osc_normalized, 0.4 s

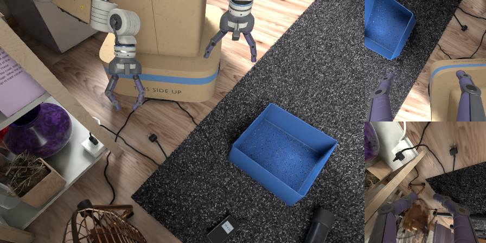R 490 -26 253, 56 1 -83, -40 88 -26, 33, tips 0 -25 146, 0 24 147. L 304 275 325, 0 0 -100, 0 -100 0, 126, tips 0 75 146, 0 -74 147. Camera 902 217 792, -57 -10 -82, -15 99 -1

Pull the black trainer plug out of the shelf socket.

[-0.010, -0.463, -0.082, 0.142, 0.049, -0.149, 0.48, 0.000, 0.000, 0.000, 0.000, 0.000, 0.000, 0.000, 0.000, 0.000, 0.000, 0.000, 0.000, -1.00, 0.000, 0.000, 0.000, 0.000, 0.000, 0.000]
